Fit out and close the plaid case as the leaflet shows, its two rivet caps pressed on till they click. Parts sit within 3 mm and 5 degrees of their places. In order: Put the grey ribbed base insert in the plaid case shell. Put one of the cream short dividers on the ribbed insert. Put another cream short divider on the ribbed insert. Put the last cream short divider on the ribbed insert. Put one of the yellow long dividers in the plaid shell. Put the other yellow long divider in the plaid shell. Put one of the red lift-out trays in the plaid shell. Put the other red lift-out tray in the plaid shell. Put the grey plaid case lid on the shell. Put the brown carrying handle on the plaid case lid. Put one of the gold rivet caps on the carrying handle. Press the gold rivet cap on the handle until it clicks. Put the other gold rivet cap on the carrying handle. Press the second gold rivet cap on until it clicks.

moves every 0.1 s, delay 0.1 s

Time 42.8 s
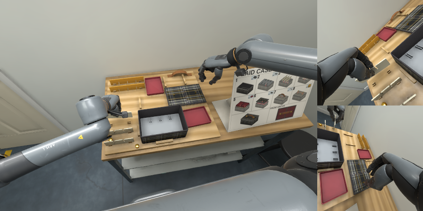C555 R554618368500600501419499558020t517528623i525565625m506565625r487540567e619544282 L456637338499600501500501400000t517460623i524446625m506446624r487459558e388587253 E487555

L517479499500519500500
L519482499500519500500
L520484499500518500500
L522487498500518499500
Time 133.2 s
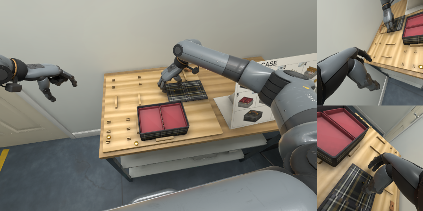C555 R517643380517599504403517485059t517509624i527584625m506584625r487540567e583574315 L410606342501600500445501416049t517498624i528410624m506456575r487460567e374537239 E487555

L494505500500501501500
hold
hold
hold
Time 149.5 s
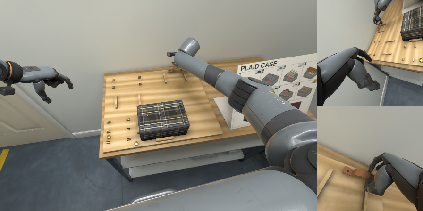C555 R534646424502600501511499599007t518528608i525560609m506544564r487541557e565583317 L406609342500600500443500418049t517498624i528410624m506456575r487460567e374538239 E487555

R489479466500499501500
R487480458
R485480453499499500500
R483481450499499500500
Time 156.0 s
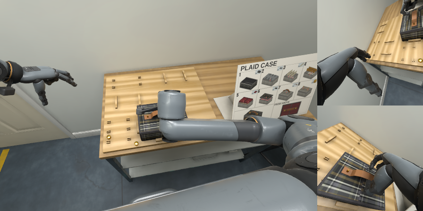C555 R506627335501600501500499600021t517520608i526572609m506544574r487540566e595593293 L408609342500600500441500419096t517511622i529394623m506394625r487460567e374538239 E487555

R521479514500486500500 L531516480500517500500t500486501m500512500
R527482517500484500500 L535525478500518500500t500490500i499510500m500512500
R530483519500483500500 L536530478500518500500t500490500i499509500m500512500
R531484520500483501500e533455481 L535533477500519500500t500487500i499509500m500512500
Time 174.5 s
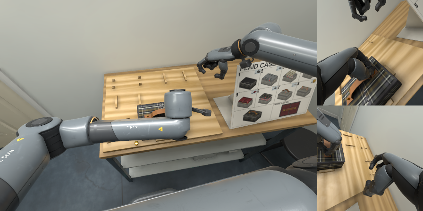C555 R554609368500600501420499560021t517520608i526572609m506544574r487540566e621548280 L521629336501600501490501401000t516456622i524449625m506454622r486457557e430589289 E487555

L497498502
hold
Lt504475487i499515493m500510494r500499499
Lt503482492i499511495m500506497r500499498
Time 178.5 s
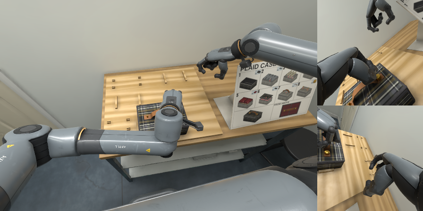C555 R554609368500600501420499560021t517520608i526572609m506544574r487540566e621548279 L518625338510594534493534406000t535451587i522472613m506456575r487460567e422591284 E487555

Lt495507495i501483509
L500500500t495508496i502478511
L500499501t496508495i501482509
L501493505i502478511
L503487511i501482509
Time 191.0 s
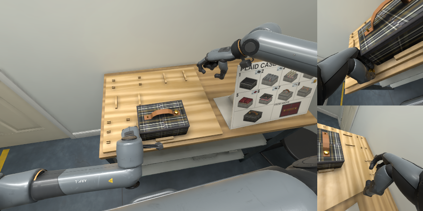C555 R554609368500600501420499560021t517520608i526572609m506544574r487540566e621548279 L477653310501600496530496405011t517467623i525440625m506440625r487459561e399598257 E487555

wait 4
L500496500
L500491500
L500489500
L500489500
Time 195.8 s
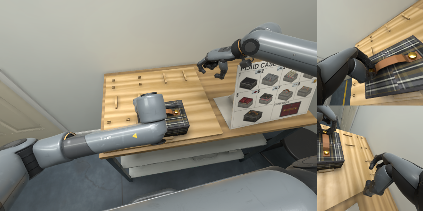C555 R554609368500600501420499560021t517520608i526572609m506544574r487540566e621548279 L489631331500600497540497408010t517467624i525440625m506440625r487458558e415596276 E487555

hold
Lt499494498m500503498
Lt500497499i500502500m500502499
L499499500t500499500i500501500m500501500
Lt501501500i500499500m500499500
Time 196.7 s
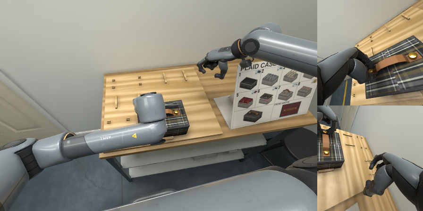C555 R554609368500600501420499560021t517520608i526572609m506544574r487540566e621548279 L489631331500600497540497408015t517469624i525438625m506438624r487458558e415596276 E487555

Lt500512500i501488500m500488500r500501505
Lt500516500i501484500m500484500r500502506
Lt500517500i502483500m500483500r500501505
Lt500518500i502483500m500483500
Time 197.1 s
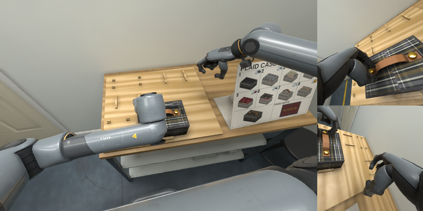C555 R554609368500600501420499560021t517520608i526572609m506544574r487540566e621548279 L489631331500600497540497408039t517481624i526425625m506425625r487459563e415596276 E487555

Lt500518500i502483500m500483500r500500502
Lt500517499i502483499m500483500
Lt500515498i501486498m500484500
hold
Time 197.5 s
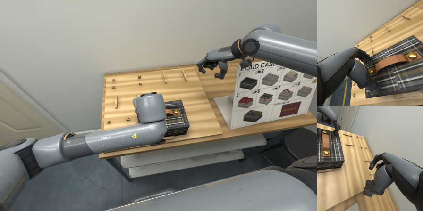C555 R554609368500600501420499560021t517520608i526572609m506544574r487540566e621548279 L489631331500600497540497408085t517504624i528402625m506403625r487460566e415596276 E487555

hold
hold
Li500499500
hold
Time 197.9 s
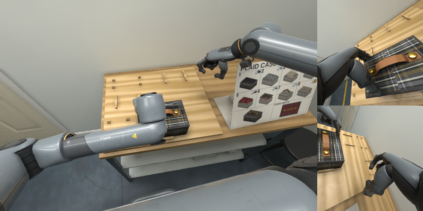C555 R554609368500600501420499560021t517520608i526572609m506544574r487540566e621548279 L489631331500600497540497408096t517513622i529394623m506393625r487460566e415596276 E487555

L500499500
L500496500
L500490500
L500487501
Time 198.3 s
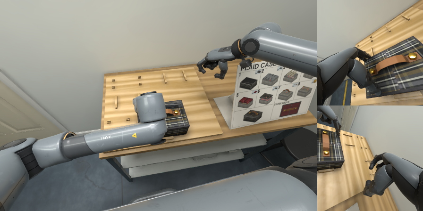C555 R554609368500600501420499560021t517520608i526572609m506544574r487540566e621548279 L489629331500600497540497408096t517513622i529394623m506393625r487460566e415596276 E487555

L499486502501500500500
L498487504503500500500
L497490506505500501500
L495493509507500502500
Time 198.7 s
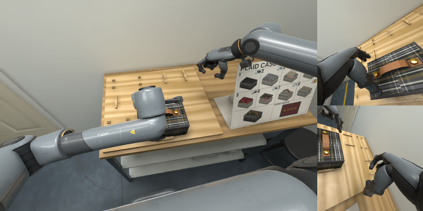C555 R554609368500600501420499560021t517520608i526572609m506544574r487540566e621548279 L488624332500600500540500408096t517513622i529394623m506393625r487460566e415594278 E487555

L494495511509499503500
L494496512510499503500
L494497511510500502500
L494497511509500502500e494493502
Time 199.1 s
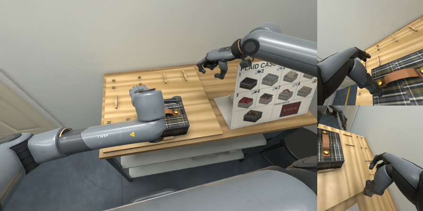C555 R554609368500600501420499560021t517520608i526572609m506544574r487540566e621548279 L486621338496599513540514410096t517513622i529394623m506393625r487460566e414592278 E487555

L494496511509500502500
L495498510509499502500
L496502508508499502500
L497503506506500501500
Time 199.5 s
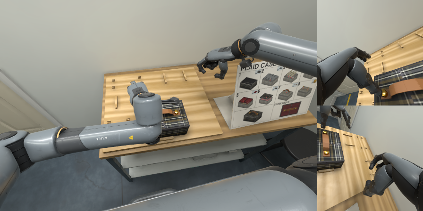C555 R554609368500600501420499560021t517520608i526572609m506544574r487540566e621548279 L483620343493596526541527413096t517513622i529394623m506393625r487460566e412590279 E487555

hold
L499501500
hold
hold
hold
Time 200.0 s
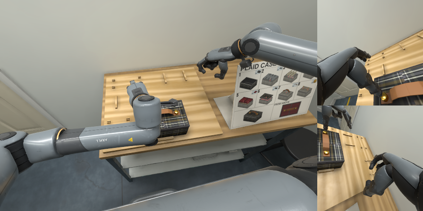C555 R554609368500600501420499560021t517520608i526572609m506544574r487540566e621548279 L483621344492595530540531414096t517513622i529394623m506393625r487460566e411590279 E487555

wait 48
L500502500
L499505500
L499506500
L500505500
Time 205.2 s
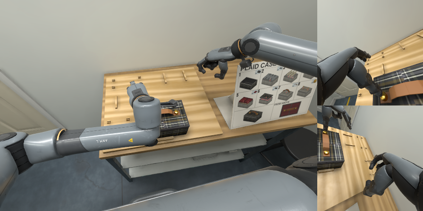C555 R554609368500600501420499560021t517520608i526572609m506544574r487540566e621548279 L483622344492595530540531414096t517513622i529394623m506393625r487460566e411590278 E487555

L500505500
L500504499
L500503499
L500503500
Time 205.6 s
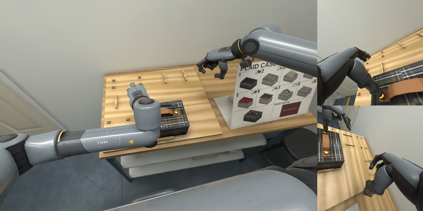C555 R554609368500600501420499560021t517520608i526572609m506544574r487540566e621548279 L483624344492595530540531414096t517513622i529394623m506393625r487460566e411591278 E487555

L500504500
L500505500
L500506500
L499508500
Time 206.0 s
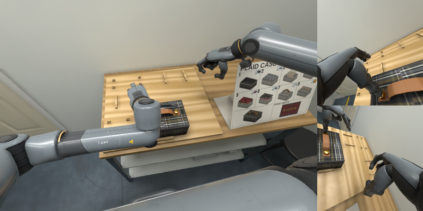C555 R554609368500600501420499560021t517520608i526572609m506544574r487540566e621548279 L483625344493595530540530414096t517513622i529394623m506393625r487460566e411591278 E487555

L499509500
L499509500
L499510500
L499512500
L499513500e500500500
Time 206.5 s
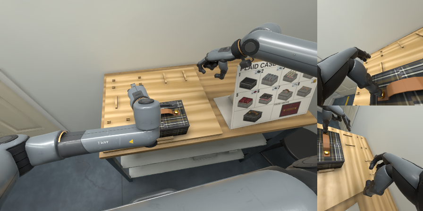C555 R554609368500600501420499560021t517520608i526572609m506544574r487540566e621548280 L483625344494595529540529413096t516513622i529394623m506393625r487460566e411592278 E487555

L498514500
L498515500
L498517500
L498518500t502499500
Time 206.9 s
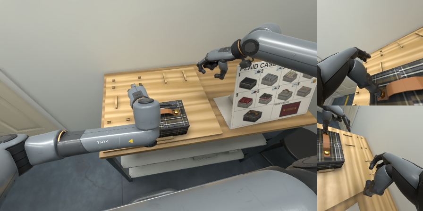C555 R554609368500600501420499560021t517520608i526572609m506544574r487540566e621548280 L483626344495596528541528413096t516513622i529394623m506393625r487460566e411591278 E487555

L498519500
L498521500
L498522500
L500501503500500500500
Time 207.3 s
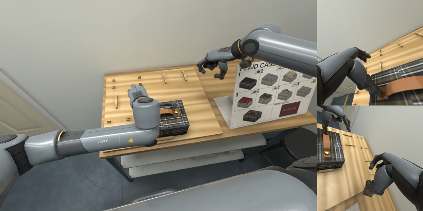C555 R554609368500600501420499560021t517520608i526572609m506544574r487540566e621548280 L483626344496596527541527413096t516512621i529394623m506393625r487460566e411592278 E487555

R500502503
L500501503t501502499
Lt500501500
hold
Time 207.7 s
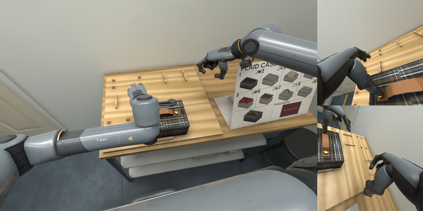C555 R554609368500600501420499560021t517520608i526572609m506544574r487540566e621548279 L483625344496597525541525412096t517513621i529394623m506393625r487460566e411592277 E487555

hold
hold
Lt500500499
hold
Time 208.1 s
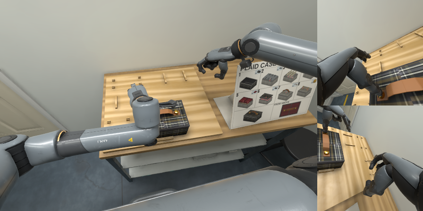C555 R554609368500600501420499560021t517520608i526572609m506544574r487540566e621548279 L483625344496596527541526413096t518513622i529394623m506393625r487460566e411592277 E487555

Lt500498500
Lt500496501
Lt500495502
Lt500494502
Lt500493502
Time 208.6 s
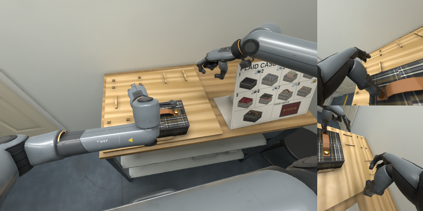C555 R554609368500600501420499560021t517520608i526572609m506544574r487540566e621548279 L483625344496596527541526413096t517513621i529394623m506393625r487460566e411592277 E487555

L498499501
L494489502500501500500t500496501
L488480503499504500500t500498500
L477479503498510499500t500504500e470481490
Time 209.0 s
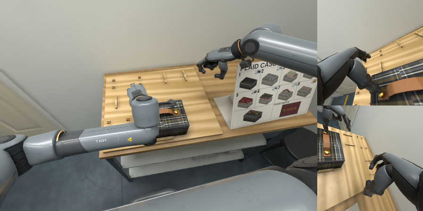C555 R554609368500600501420499560021t517520608i526572609m506544574r487540566e621548279 L482624344496596527540526412096t517507623i529394623m506393625r487460566e410591277 E487555

L467483502496514498500t500505499e457475480
L460485501495516498500t500505499e454472472
L457487501495517498500e456470466
L456489501495517498500e460466463
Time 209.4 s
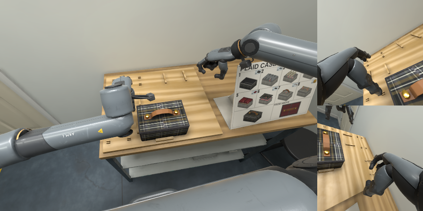C555 R554609368500600501420499560021t517520608i526572609m506544574r487540566e621548279 L470616345502598521523520405096t517512622i529394623m506393625r487460566e393581269 E487555

L455490501496516499500e467463464
L454491501496516499500e473460465
L453492502495517500500
L453493502495517500500
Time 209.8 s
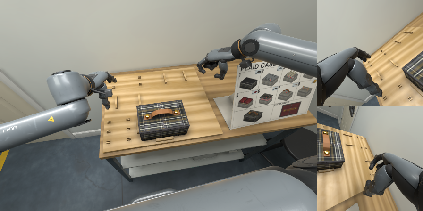C555 R554609368500600501420499560021t517520608i526572609m506544574r487540566e621548279 L450612345508599513498513401096t517513622i529394623m506393625r487460566e378565253 E487555

L453494502496516500500
L454495502496516501500
L455497501496517501500
L457499501496517502500
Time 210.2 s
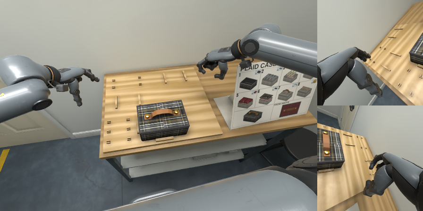C555 R554609368500600501420499560021t517520608i526572609m506544574r487540566e621548279 L429609345509600503472506404096t517513622i529394623m506393625r487460566e374549243 E487555

L460501501496516502500
L465503500496515502500
L472506499497514502500
L481509499498510502500
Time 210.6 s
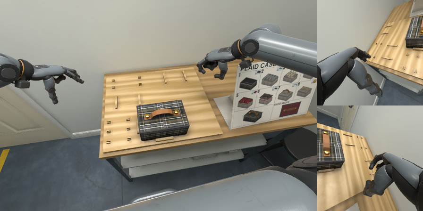C555 R554609368500600501420499560021t517520608i526572609m506544574r487540566e621548279 L412610346507600496450500414096t517513622i529394623m506393625r487460566e374545243 E487555

L489510499499505501500
L495506499
hold
hold
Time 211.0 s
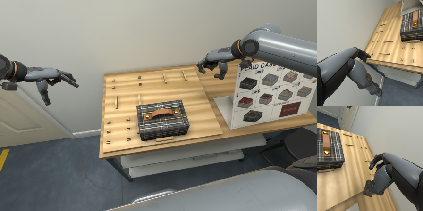C555 R554610368500600501420499560021t517520608i526572609m506544574r487540566e621548279 L406613345505600493442497419096t517513622i529394623m506393625r487460566e374547244 E487555

hold
hold
hold
hold
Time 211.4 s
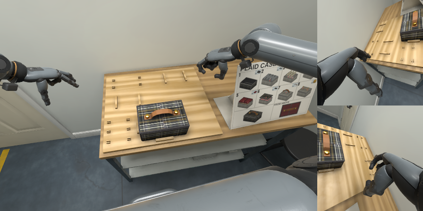C555 R554609368500600501420499560021t517520608i526572609m506544574r487540566e621548279 L406613345505600493442497419096t517513622i529394623m506393625r487460566e374547244 E487555

hold
hold
hold
hold
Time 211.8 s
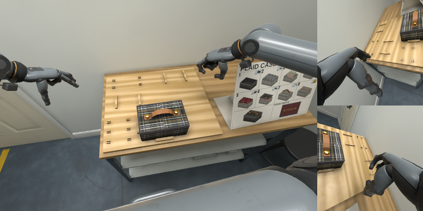C555 R554609368500600501420499560021t517520608i526572609m506544574r487540566e621548279 L406613345505600493442497419096t517513622i529394623m506393625r487460566e374547244 E487555

done
